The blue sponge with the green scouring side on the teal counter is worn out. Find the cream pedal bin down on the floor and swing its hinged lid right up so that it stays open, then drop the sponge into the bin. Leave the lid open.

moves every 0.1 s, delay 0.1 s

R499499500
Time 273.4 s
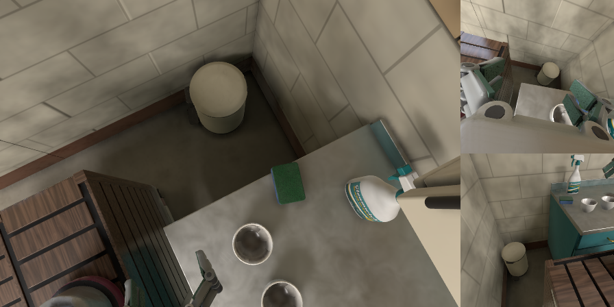C581 R471640221472565571592498538112

R499504507497502498500
R499511519493504495500
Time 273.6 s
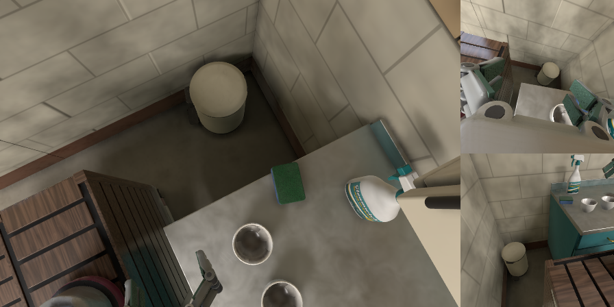C581 R471641222473566570593498537112

R498517529490507492500
R498521533489509491500
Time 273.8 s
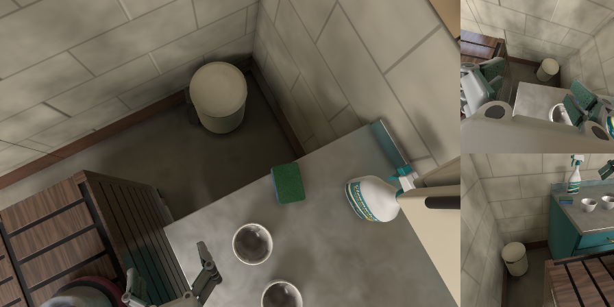C581 R471645228479571567594496534112

R498522534490510490500
R497522535492510490493
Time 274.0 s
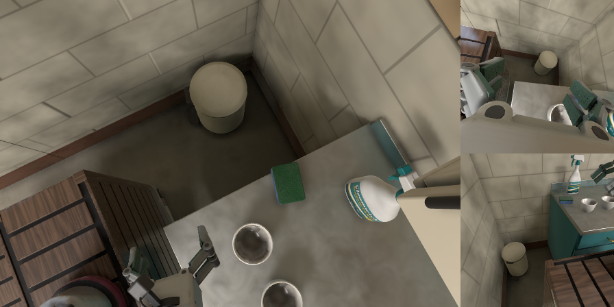C581 R471650235488577563596492528112

R496522535494510491500
R496522535496510492487
